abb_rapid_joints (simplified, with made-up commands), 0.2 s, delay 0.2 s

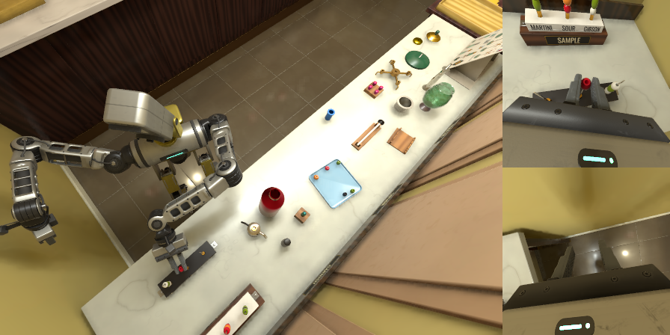R joints 58 122 -36 121 -86 98 78, 236 -529 971, 13 -39 -91, -95 -31 0, 45. L joints 114 -6 -98 79 -117 79 89, 541 -116 965, 79 -2 -61, -2 -100 1, 19. Torso joints 242. Base. Camera 618 96 1905, -33 18 -92, 41 91 4
T_ROB_R: MoveAbsJ [58.2,122.2,-35.8,121.2,-85.8,98.4,77.6], v10, fine, tool0;
T_ROB_R: g_MoveTo 45.2;
T_ROB_L: MoveAbsJ [113.8,-6.2,-98.4,78.8,-116.9,79.2,89.1], v10, fine, tool0;
T_ROB_L: g_MoveTo 19.0;
Set_torso [242.4];
Set_base [0.0,0.0,0.0];

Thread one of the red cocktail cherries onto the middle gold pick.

T_ROB_R: MoveAbsJ [58.1,122.1,-35.8,121.1,-85.9,98.5,77.6], v10, fine, tool0;
T_ROB_L: MoveAbsJ [113.4,-6.4,-98.8,78.8,-117.1,79.2,89.2], v20, fine, tool0;
T_ROB_L: g_MoveTo 16.5;
Set_base [-0.2,0.1,0.0];
